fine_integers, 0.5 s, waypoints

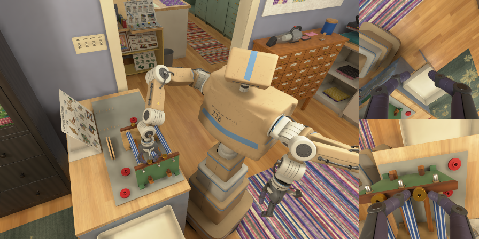R 477 -173 202, 0 -1 -100, 88 -48 0, 33, tips 0 -25 146, 0 25 146. L 322 358 317, 17 0 -99, 79 60 14, 34, tips 0 26 146, 0 -25 147. Base. Camera 819 395 1116, -50 -52 -69, -74 67 3
47689,-17323,20199,27007,15945,-34,3349,0,-2540,14608,0,2469,14637,32218,35790,31702,13341,26697,1146,3447,0,2609,14589,0,-2498,14657,0,0,0

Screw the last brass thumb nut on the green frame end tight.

47694,-17329,20188,27652,14916,-73,2070,0,-1695,14608,0,1834,14638,32224,35798,31692,13343,26709,1173,3445,0,2608,14587,0,-2484,14659,7,15,4
